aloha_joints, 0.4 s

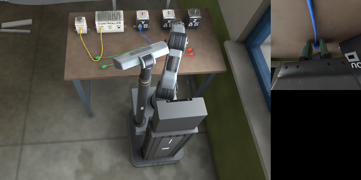R joints 17 24 104 -21 34 46, 537 -187 870, 26 -29 -92, 74 67 -1, 25. Torso joints 386. Base. Camera -526 281 2163, 45 -7 -89, -11 -99 3
[0.299, 0.420, 1.812, -0.367, 0.598, 0.806, 0.26, 0.386, 0.000, 0.000, 0.000]

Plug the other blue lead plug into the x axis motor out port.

[0.299, 0.420, 1.811, -0.367, 0.598, 0.806, 0.00, 0.386, 0.000, 0.000, 0.000]
